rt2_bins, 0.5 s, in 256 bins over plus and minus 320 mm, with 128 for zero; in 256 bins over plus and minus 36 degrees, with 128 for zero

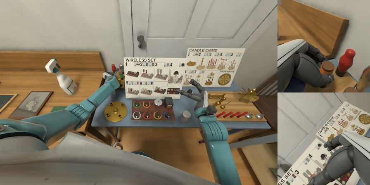R 491 -120 261, 61 79 -6, 79 -61 -6, 96, tips 15 -12 123, 21 106 124, 4 106 125. L 639 406 76, 82 3 -57, 2 -100 -2, 23, tips 16 -27 124, 21 -65 125, 4 -66 125. Base. Camera 122 21 626, 58 17 -80, 28 -96 0

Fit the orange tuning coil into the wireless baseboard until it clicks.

0 128 128 128 128 128 128 0 128 128 128 128 128 128 128 128 128 128 127 134 128 128 128 232 128 128 128 128 128 128 128 128 128 128 128 128
